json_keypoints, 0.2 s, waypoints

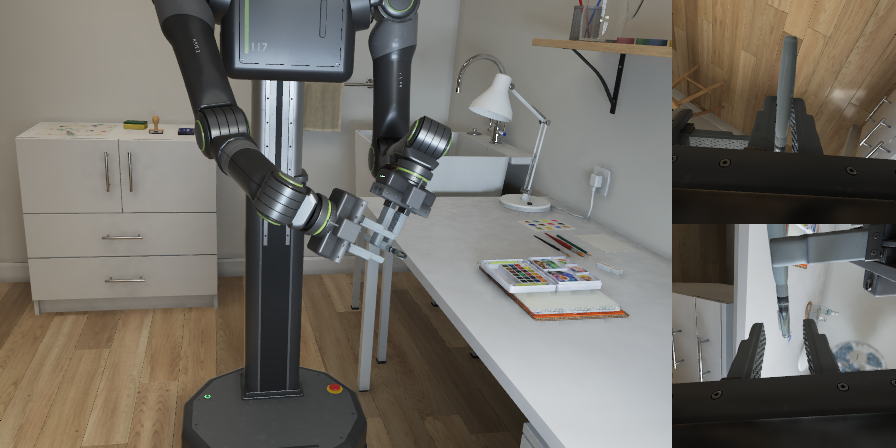R 539 119 203, -19 87 -46, -19 42 88, 34. L 468 140 185, 19 -42 -89, -19 87 -46, 13. Camera 1510 -163 562, -93 19 -31, 19 98 5
{"right": {"points": [561.9, 15.3, 257.7, 543.9, 108.0, 178.9, 533.6, 130.9, 226.7]}, "left": {"points": [445.2, 190.8, 291.5, 465.3, 154.3, 177.7, 471.6, 125.8, 192.7]}}

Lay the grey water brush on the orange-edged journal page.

{"right": {"points": [561.0, 23.3, 254.4, 543.0, 115.9, 175.5, 532.7, 138.9, 223.3]}, "left": {"points": [445.0, 190.8, 291.5, 466.1, 150.1, 180.0, 470.5, 130.0, 190.5]}}
